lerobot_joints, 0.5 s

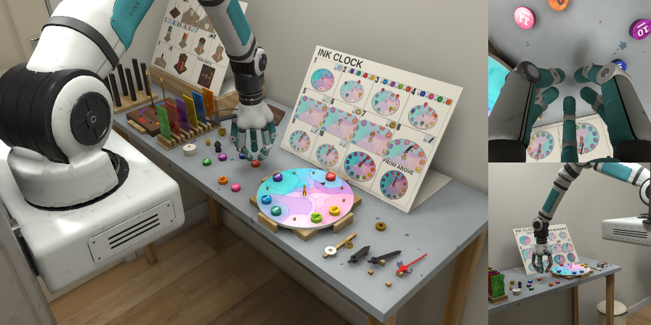R joints -27 55 92 -1 34 9, 565 252 59, -1 -1 -100, 95 31 -1, 30, tips 0 -23 146, 22 -7 146, 13 19 146, -14 19 146, -22 -7 146. Torso joints 812. Base. Camera -62 -584 721, 48 68 -55, 79 -61 -7
{"j1.pos": -26.6, "j2.pos": 55.0, "j3.pos": 92.0, "j4.pos": -0.5, "j5.pos": 33.6, "j6.pos": 9.1, "grip.pos": 19, "thumb_x.pos": 0.0, "thumb_y.pos": -23.1, "thumb_z.pos": 146.2, "index_x.pos": 22.1, "index_y.pos": -7.1, "index_z.pos": 146.2, "middle_x.pos": 13.3, "middle_y.pos": 18.9, "middle_z.pos": 146.2, "ring_x.pos": -13.8, "ring_y.pos": 18.6, "ring_z.pos": 146.5, "little_x.pos": -22.1, "little_y.pos": -6.9, "little_z.pos": 146.4, "t1.pos": 812.3, "forward.pos": 0.0, "left.pos": 0.0, "turn_left.pos": 0.0}

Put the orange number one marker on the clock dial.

{"j1.pos": -27.5, "j2.pos": 58.6, "j3.pos": 86.7, "j4.pos": 0.2, "j5.pos": 34.9, "j6.pos": 11.9, "grip.pos": 19, "thumb_x.pos": 0.0, "thumb_y.pos": -22.4, "thumb_z.pos": 146.3, "index_x.pos": 21.9, "index_y.pos": -6.7, "index_z.pos": 145.8, "middle_x.pos": 13.4, "middle_y.pos": 19.2, "middle_z.pos": 146.3, "ring_x.pos": -13.4, "ring_y.pos": 18.3, "ring_z.pos": 146.6, "little_x.pos": -22.0, "little_y.pos": -6.9, "little_z.pos": 145.9, "t1.pos": 812.4, "forward.pos": 0.0, "left.pos": 0.0, "turn_left.pos": 0.0}
